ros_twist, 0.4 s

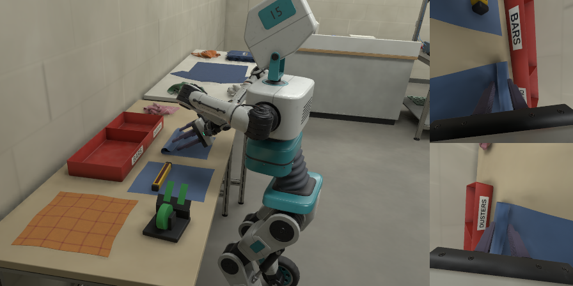R 543 -143 33, 81 23 -53, -51 -14 -85, 35. L 506 -8 32, 82 23 -53, 51 14 85, 35. Base. Camera -272 1360 770, 36 -84 -42, -91 -41 5

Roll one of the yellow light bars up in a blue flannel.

right_twist: {linear: {x: -0.023, y: -0.007, z: 0.002}, angular: {x: 0.00, y: 0.00, z: 0.00}}
right_gripper: {position: 0.035}
left_twist: {linear: {x: -0.024, y: -0.008, z: 0.001}, angular: {x: 0.00, y: 0.00, z: 0.00}}
left_gripper: {position: 0.035}
cmd_vel: {linear: {x: 0.000, y: 0.000}, angular: {z: 0.000}}
